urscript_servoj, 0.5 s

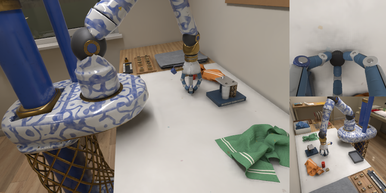R joints -17 46 7 110 -12 25 -35, 460 168 20, 0 0 -100, 37 93 0, 26, tips 0 -22 146, 18 10 146, -17 9 146. Torso joints 580. Base. Camera 184 -614 463, 4 87 -49, 98 -12 -13
servoj([-0.3023, 0.7991, 0.1193, 1.9147, -0.2110, 0.4424, -0.6170])
rq_move(209)
set_thumb([0.000, -0.022, 0.146])
set_index([0.018, 0.010, 0.146])
set_middle([-0.017, 0.009, 0.146])
set_torso([0.580])
set_base([0.000, 0.000, 0.0000])

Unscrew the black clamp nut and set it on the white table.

servoj([-0.3072, 0.7985, 0.1136, 1.9150, -0.2019, 0.4406, -0.5985])
rq_move(198)
set_thumb([0.000, -0.025, 0.147])
set_index([0.022, 0.011, 0.146])
set_middle([-0.020, 0.011, 0.147])
